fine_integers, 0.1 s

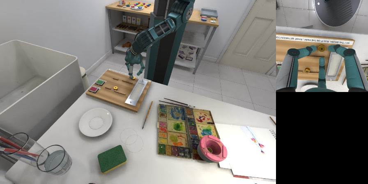R 178 -284 61, 0 1 -100, 84 55 1, 39, tips 0 -28 152, 25 14 152, -24 14 152. Base. Camera 780 -392 539, -67 16 -72, 18 98 5
17772,-28404,6126,-14915,-27640,-98,3935,0,-2778,15226,2475,1429,15228,-2387,1378,15208,0,0,0

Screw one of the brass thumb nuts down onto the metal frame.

17768,-28325,6169,-14927,-27634,-32,2985,0,-2278,15126,1775,1029,15028,-1687,978,15008,-3,0,0
